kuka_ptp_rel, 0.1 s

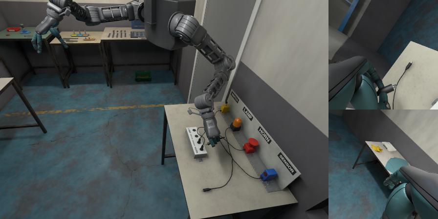R joints 83 18 -62 81 -132 92 -128, 654 -47 1366, 0 0 -100, 100 0 0, 96, tips 15 -12 123, 21 106 124, 4 106 125, -13 107 122. L joints -51 25 40 118 0 -62 44, 184 669 1016, -21 29 -93, -58 -81 -12, 0, tips 18 -35 106, 18 -57 108, 7 -45 63, -10 -42 56. Torso joints 575. Base. Camera 724 917 1693, -48 -58 -66, -79 61 4

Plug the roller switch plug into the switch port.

L: PTP_REL {A1 -0.39, A2 -0.92, A3 -2.90, A4 2.27, A5 -5.01, A6 -2.88, A7 -0.45}
L: GRIP(0.0)
